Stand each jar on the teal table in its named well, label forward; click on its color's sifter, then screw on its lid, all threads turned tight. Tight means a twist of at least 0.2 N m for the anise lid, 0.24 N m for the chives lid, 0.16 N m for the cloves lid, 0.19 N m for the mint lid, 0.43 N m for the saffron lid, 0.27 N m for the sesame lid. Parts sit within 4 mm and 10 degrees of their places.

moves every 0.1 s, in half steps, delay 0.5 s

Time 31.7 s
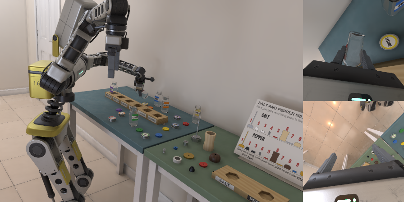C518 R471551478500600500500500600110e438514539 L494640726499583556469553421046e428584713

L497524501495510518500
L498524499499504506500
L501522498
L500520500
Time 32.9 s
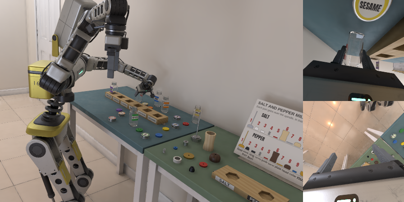C518 R471551478500600500500500600110e438514539 L490646728463570561415500447046e443588705

hold
hold
L500500500
hold
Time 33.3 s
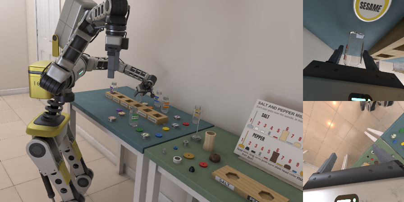C518 R472551478500600500500500600110e438514539 L491646728463571560415500447080e442588705

hold
L500486500
L500466500
L500436500498500499500
L498416499495500497500
L498424499483500489500
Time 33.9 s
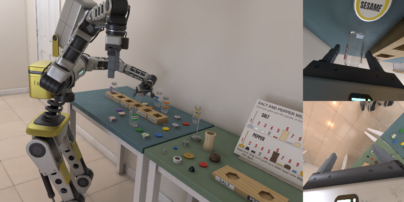C518 R471551478500600500500500600110e438514539 L490646728463571560415500447080e442587706

L500444500469500482492
L500466500455500473500
L502482496446500466500
L502488496446500466500
